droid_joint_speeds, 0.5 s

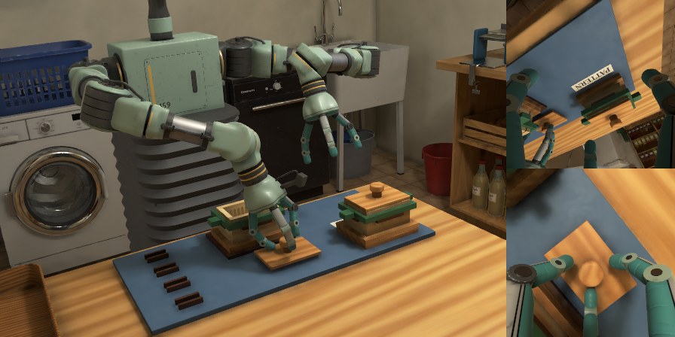R joints 93 10 -112 78 -105 57 -56, 599 41 57, 23 28 -93, 38 -91 -18, 52, tips 0 -33 147, 30 18 147, -30 18 147. L joints 78 62 -71 137 -151 116 122, 437 279 162, 40 3 -91, 0 100 4, 138, tips 0 76 147, 67 -39 147, -67 -39 147. Torso joints 340. Base. Camera 1539 -467 622, -85 40 -35, 45 89 -8

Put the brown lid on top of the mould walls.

[0.00, 0.00, 0.00, -0.01, 0.00, 0.00, -0.01, 0.92, 0.000, 0.017, -0.002, -0.016, -0.009, -0.002, 0.015, -0.009, -0.002, 0.00, 0.00, 0.00, 0.00, 0.00, 0.00, 0.00, 0.03, 0.000, 0.000, 0.000, 0.000, 0.000, 0.000, 0.000, 0.000, 0.000, 0.000, 0.000, 0.000, 0.000]
